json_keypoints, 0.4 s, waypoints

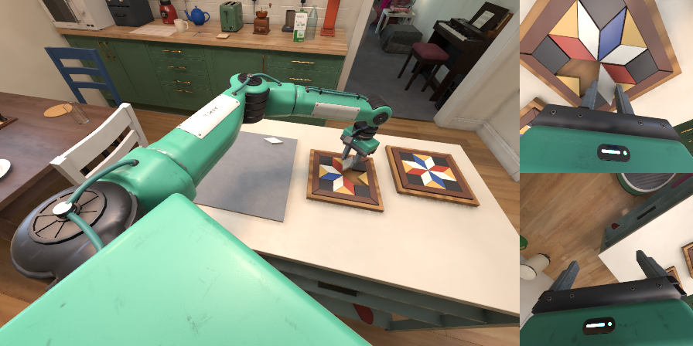R 458 -461 308, 0 0 -100, 0 100 0, 110. L 717 90 60, -1 0 -100, 40 92 0, 33. Base. Head 38 49. Camera 117 45 579, 51 40 -76, 61 -79 0
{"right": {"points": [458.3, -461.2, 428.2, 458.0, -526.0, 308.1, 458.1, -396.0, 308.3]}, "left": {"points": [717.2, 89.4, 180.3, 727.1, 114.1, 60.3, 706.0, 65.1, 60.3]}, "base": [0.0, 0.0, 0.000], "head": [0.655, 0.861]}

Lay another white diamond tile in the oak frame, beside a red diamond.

{"right": {"points": [457.8, -459.8, 428.8, 457.7, -524.7, 308.8, 457.7, -394.7, 308.9]}, "left": {"points": [719.3, 82.6, 170.6, 723.4, 92.8, 50.7, 716.2, 73.1, 50.6]}, "base": [0.2, -0.5, -0.001], "head": [0.640, 0.859]}
